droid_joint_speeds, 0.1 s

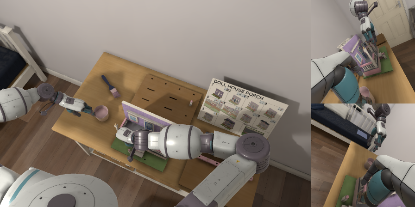R joints 100 36 -114 133 45 -44 44, 413 65 181, 3 -2 -100, 34 94 -1, 10, tips 21 37 153, 23 79 155, 8 54 93. L joints 97 83 -114 110 139 -42 -85, 490 348 174, 6 -25 -97, -22 94 -26, 46, tips 21 -12 153, 21 -103 154, 9 -54 93. Torso joints 554. Base. Camera 79 -208 1441, 42 15 -89, 32 -95 0

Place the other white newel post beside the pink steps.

[0.43, 0.00, 0.23, 0.09, 0.47, -0.40, 0.24, 0.89, 0.001, -0.020, 0.000, -0.005, 0.032, 0.000, 0.000, 0.000, 0.000, 0.02, 0.02, 0.01, 0.02, -0.02, 0.00, 0.02, 0.61, 0.000, 0.000, 0.000, 0.000, 0.000, 0.000, 0.000, 0.000, 0.000, -0.006, 0.000, 0.000, 0.00]
